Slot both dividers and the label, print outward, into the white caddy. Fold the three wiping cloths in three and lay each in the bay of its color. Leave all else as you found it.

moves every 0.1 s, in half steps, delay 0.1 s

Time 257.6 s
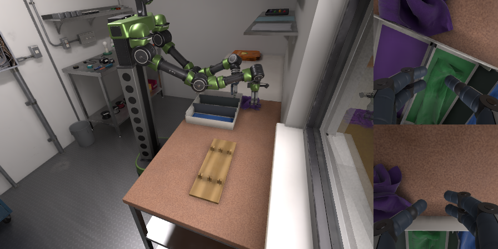C535 R606664545504600495477496403026t500478646i512521646m488521647e514622542 L579662574500600500494500400026t500522645i512479646m488479647e510640630

L492496497 B523534502
B515523502
hold
hold
R492496495
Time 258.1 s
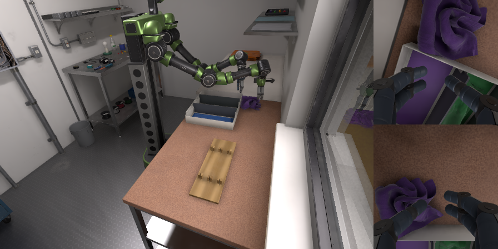C535 R619664561504600495477496403026t500478646i512521646m488521647e527623557 L592662589500600499495499400026t500522645i512479646m488479647e522640644

hold
hold
hold
hold
hold
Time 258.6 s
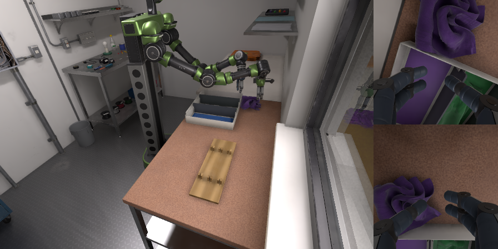C535 R618664559504600495477496403026t500478646i512521646m488521647e527622556 L591662588500600500495500400026t500522645i512479646m488479647e521640644

hold
hold
hold
hold
hold
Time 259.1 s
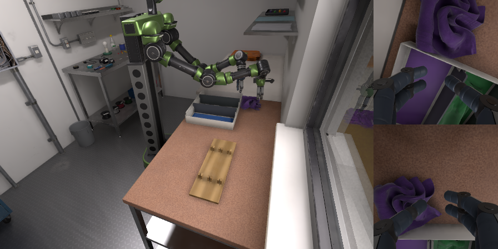C535 R618664559504600495477496403026t500478646i512521646m488521647e527622557 L591662588500600500495500400026t500522645i512479646m488479647e521640644

R498514498500504500500
R496534494502510502500
R495564486502518504500
R497582482504524506500
R499590486502524506500
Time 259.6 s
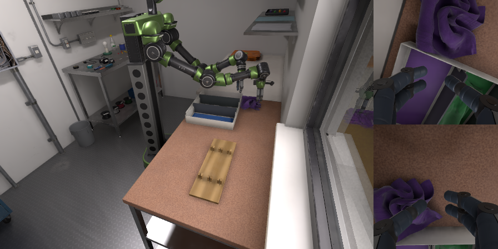C535 R618669558503600496473497404026t500478646i512521646m488521647e526623556 L591662588500600500495500400026t500522645i512479646m488479647e521640644

R499586492502520506500
R500572504
R501556510
R501536512
R501520508500500498500
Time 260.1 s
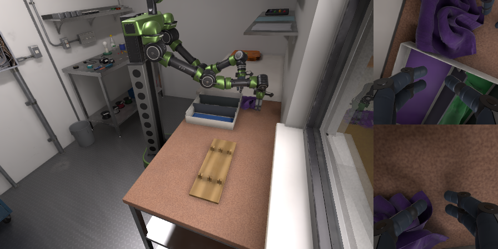C535 R618686557498600497461497408026t500478646i512521646m488521647e527622555 L591662588500600500495500400026t500522645i512479646m488479647e521640644

R496508496
R489504485
R484504467
R479504455
R474504446
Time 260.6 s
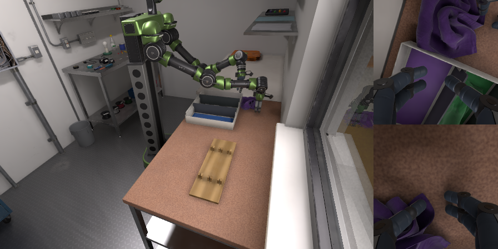C535 R618688556500600498461498408027t500477646i512521646m488521647e526623555 L591662588500600500495500400026t500522645i512479646m488479647e521640644

R472506446
R472506444
R472504446t500503499
R472504446
R475498450
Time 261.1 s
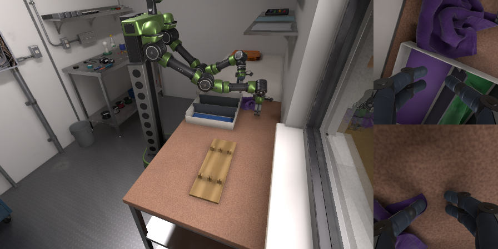C535 R614688545500600498461498408028t500476646i512521646m488521647e523627549 L591662588500600500495500400026t500522645i512479646m488479647e521640644

R482484463t500503500
R487464483
R496442504t500501500
R501430518t500499500
R506434524
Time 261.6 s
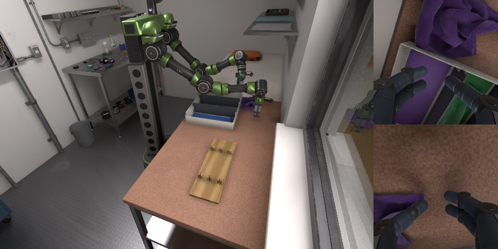C535 R611684538499600498461498408024t500479645i512521646m488521647e521629547 L591662588500600500495500400026t500522645i512479646m488479647e521640644

R505446522
R501468514
hold
hold
hold
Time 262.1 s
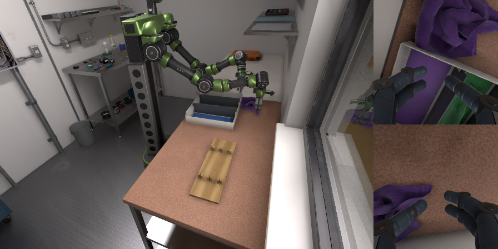C535 R612674541499600497461497408026t500478645i512521646m488521647e522627548 L591662588500600500495500400026t500522645i512479646m488479647e521640644

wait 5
R496496498500504500500 L503502490t500501500i500499500m500499500
R495494492502508500500 L510506475
R493494482502512498500 L519512455502498500500
R490494475502516498500 L526518440502496500500
R490494471502518498500 L530520432502496500500
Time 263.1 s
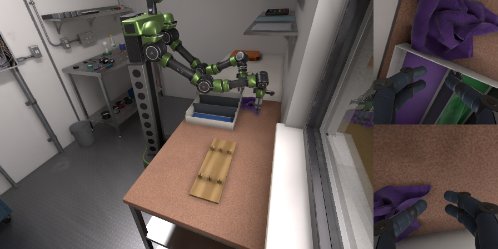C535 R612674540499600498457498410026t500478645i512521646m488521647e521628547 L593663584500600500495500400028t500523645i512478646m488478647e523637642

R490494473502518500500 L532522432502496498500
R490494475502516498500 L528528438
R491494481502514498500 L523536450502498498500
L514540469
L505536488
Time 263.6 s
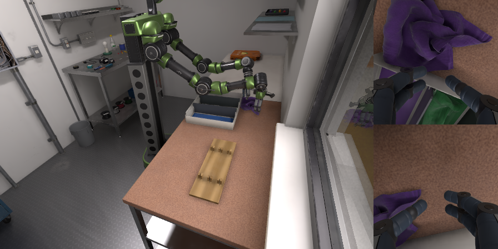C535 R610673534500600500447500415026t500478645i512521646m488521647e519631545 L599669570500600503497503400028t500523645i512478646m488478647e528626633

L500524500
hold
hold
R498498500 L498498502
hold
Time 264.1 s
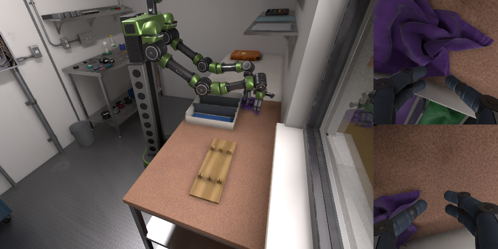C535 R610673533501600500445500416026t500478645i512521646m488521647e518631544 L600674568500600503498503400028t500523645i512478646m488478647e528624632

R498498498 L498500502498500500500
R493496490 L496502496494498500500
R486496475 L495508490488498501500
R477498453 L493514478480498501500
R470498440500500502500 L492522472474500500500
